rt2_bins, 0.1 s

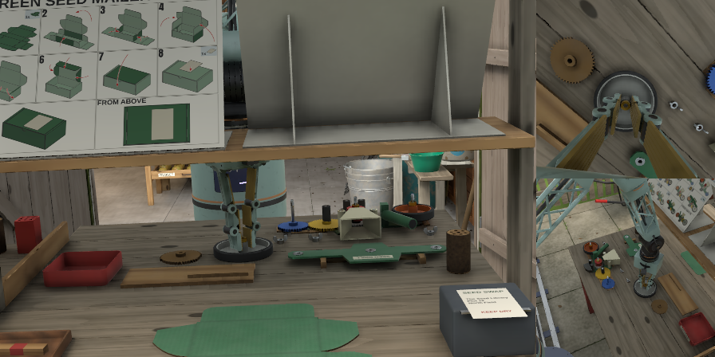R 746 54 887, 0 0 -100, -59 81 0, 21. Camera 2398 171 1363, -98 -3 -21, -2 100 -5

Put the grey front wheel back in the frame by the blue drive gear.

0 128 129 135 128 128 128 255
